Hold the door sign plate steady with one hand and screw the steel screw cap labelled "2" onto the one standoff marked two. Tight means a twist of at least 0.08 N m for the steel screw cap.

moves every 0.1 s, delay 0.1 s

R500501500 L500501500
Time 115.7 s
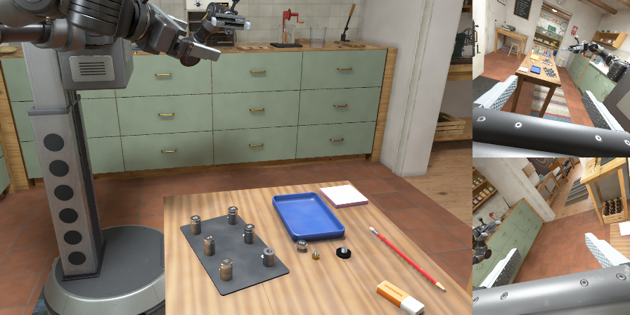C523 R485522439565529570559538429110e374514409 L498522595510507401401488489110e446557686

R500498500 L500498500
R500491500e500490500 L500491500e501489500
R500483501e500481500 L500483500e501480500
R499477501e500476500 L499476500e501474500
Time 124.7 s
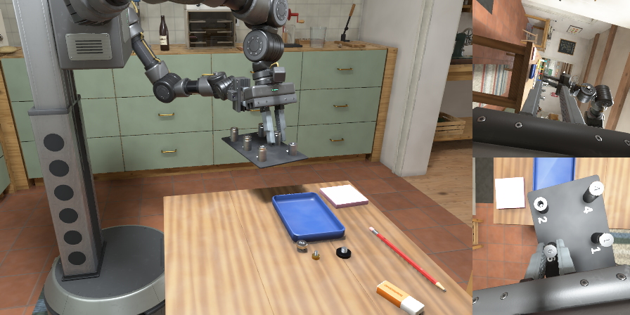C523 R527579454515594469410500456019e480490435 L518576535544500410500400500030e432586625

R514494558e530485551
R514494558e527488553
R514494556e523486555
R515493557e520487557
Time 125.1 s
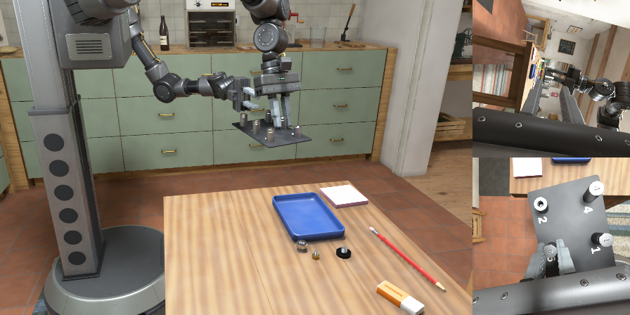C523 R533577477515594469410500456019e492483456 L518576535544500410500400500030e432585625

R514493556e516492553
R513494554e512490555
R511496546e508490550
R508496536e505494539
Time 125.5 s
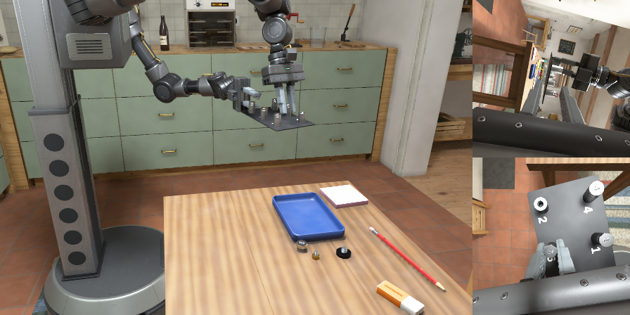C523 R539575500515594469410500456019e499480478 L518576535544500410500400500030e432585625

R504497522e502497522
R501498509
hold
hold
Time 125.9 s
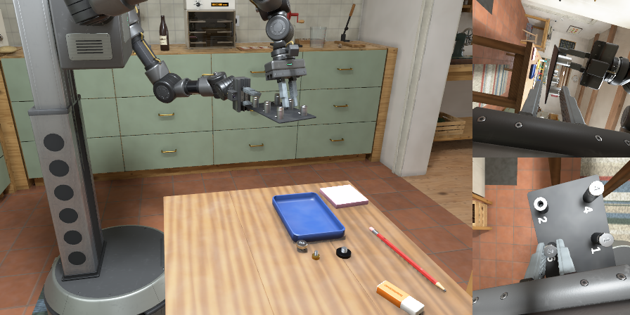C523 R541574510515594469410500456019e501479489 L518576536544500410500400500030e432586625

hold
R499499501499500501500
hold
R499499500
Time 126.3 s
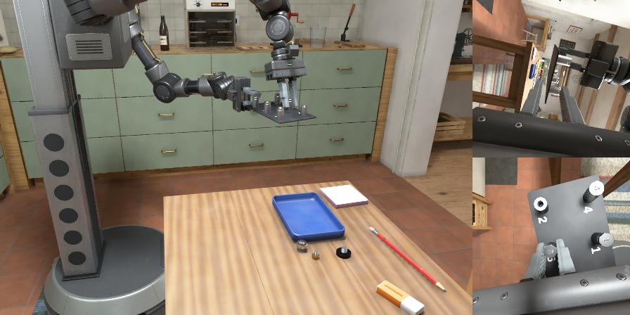C523 R541574510515594469410500456019e501479489 L518576535544500410500400500030e432586625

hold
L502501495
L507501486
L512500475
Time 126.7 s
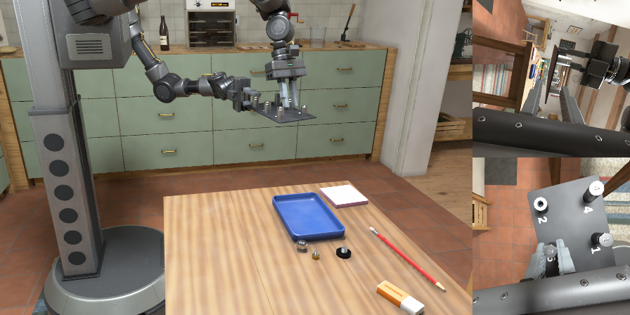C523 R541574510515594469410499456019e501479489 L518576535544500410500400500030e432585625

L516500468500499500500
L516501467
L513501472
L510501479
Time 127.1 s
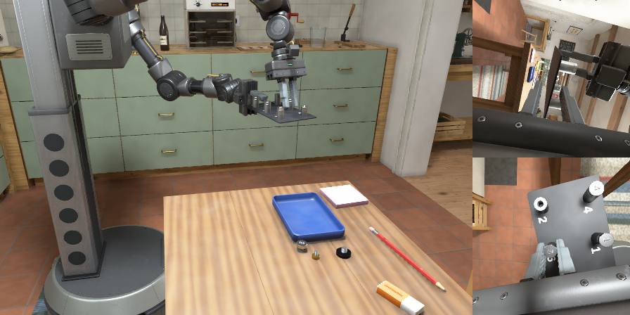C523 R541574510515594469410499456019e501479489 L524576523545500410500400500030e439581616

L508501483e512489490
L505500488e510491496
hold
L500501499
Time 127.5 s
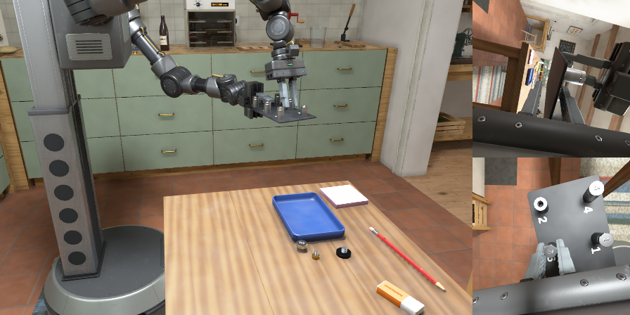C523 R541574510515594469410499456019e501479489 L528576516545500411500400500030e444576611

hold
L500500501500500500470
hold
hold
L499501500
